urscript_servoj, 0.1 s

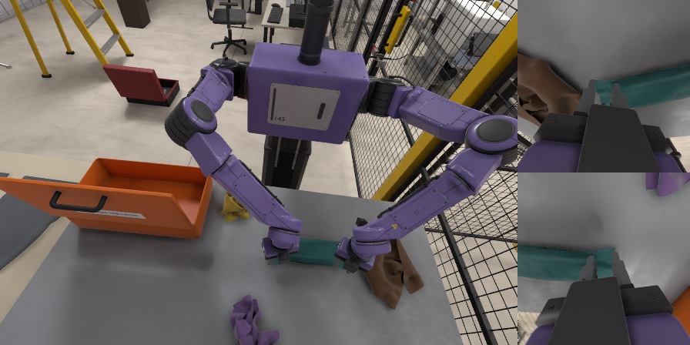R joints 104 6 49 87 -53 -62 64, 482 -9 904, 0 0 -100, 36 -93 0, 30. L joints 111 37 40 105 -63 -60 50, 473 202 905, -1 0 -100, -37 -93 0, 30. Torso joints 837. Base. Camera 748 -62 1657, -62 -5 -78, -14 99 4
servoj([1.8203, 0.1049, 0.8571, 1.5170, -0.9232, -1.0823, 1.1204]) # right
rq_move(172) # right
servoj([1.9417, 0.6491, 0.6996, 1.8261, -1.1060, -1.0481, 0.8811]) # left
rq_move(173) # left
set_torso([0.837])
set_base([0.000, 0.000, 0.0000])

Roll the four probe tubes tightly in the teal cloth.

servoj([1.8456, 0.0853, 0.8329, 1.5127, -0.8865, -1.0628, 1.2421]) # right
servoj([1.9664, 0.6328, 0.6770, 1.8276, -1.0834, -1.0308, 1.0104]) # left
set_base([0.000, 0.000, -0.0002])
